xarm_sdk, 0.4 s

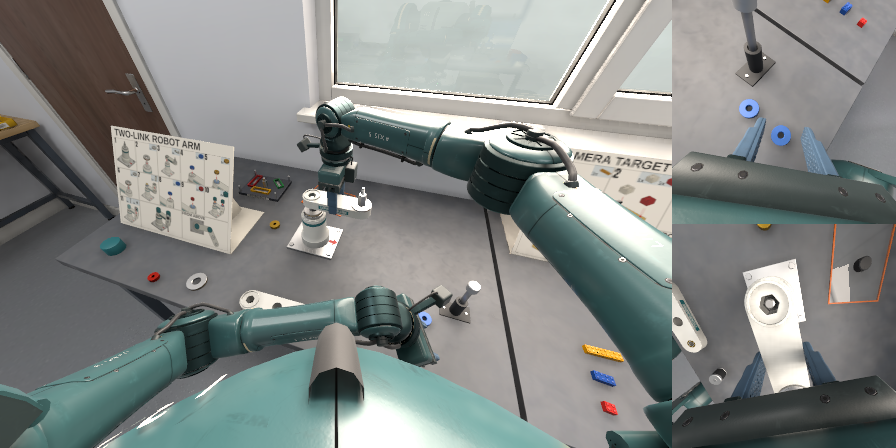R 570 -1 169, 2 -1 -100, 95 -30 2, 50. L 279 -181 48, 9 -58 -81, -99 -14 -1, 50. Base. Head 0 45. Camera 111 0 551, 71 0 -71, 0 -100 0
right.set_servo_cartesian([570.4, -0.9, 169.0, 178.9, 0.1, 72.3])
right.set_gripper_position(383)
left.set_servo_cartesian([279.4, -181.3, 48.3, -179.4, -36.0, -82.6])
left.set_gripper_position(386)
base.move(0.0, 0.0, 0.0)
head.move(0.1, 45.1)

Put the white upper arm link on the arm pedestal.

right.set_servo_cartesian([569.7, -0.4, 160.7, 179.0, -0.2, 72.7])
right.set_gripper_position(303)
left.set_servo_cartesian([279.2, -181.3, 48.4, -179.4, -36.0, -82.6])
base.move(-0.1, 0.1, 0.0)
